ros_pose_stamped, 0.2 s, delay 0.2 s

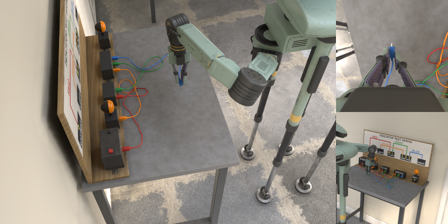R 576 -19 930, 0 14 -99, 100 -3 -1, 12. Base. Camera 763 974 1963, -8 -62 -78, -98 17 -3
pose: {position: {x: 0.5756, y: -0.0185, z: 0.9298}, orientation: {x: -0.717, y: -0.694, z: -0.047, w: 0.051}}
gripper: {position: 0.0117}
base: {forward: 0.0000, left: 0.0000, turn_left: 0.000}

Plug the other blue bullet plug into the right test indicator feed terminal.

pose: {position: {x: 0.6405, y: -0.1255, z: 0.9293}, orientation: {x: -0.852, y: -0.518, z: -0.062, w: 0.037}}
gripper: {position: 0.0000}
